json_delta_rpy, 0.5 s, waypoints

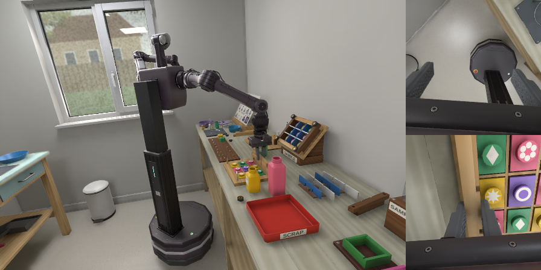R 45 -681 74, 0 0 -100, -71 71 0, 19. L 443 255 406, 0 0 -100, 0 -100 0, 110. Base. Camera -939 -1085 552, 74 60 -30, 60 -79 -10

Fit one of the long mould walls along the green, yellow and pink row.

{"right": {"position": {"x": 0.5, "y": 0.7, "z": -12.2}, "rotation": {"roll": -0.1, "pitch": 0.0, "yaw": 0.0}, "grip": 0.09}, "left": {"position": {"x": 0.1, "y": -0.2, "z": 0.0}, "rotation": {"roll": -0.1, "pitch": -0.1, "yaw": 0.0}}, "base": {"forward": -0.1, "left": 0.0, "turn_left": 0.0}}
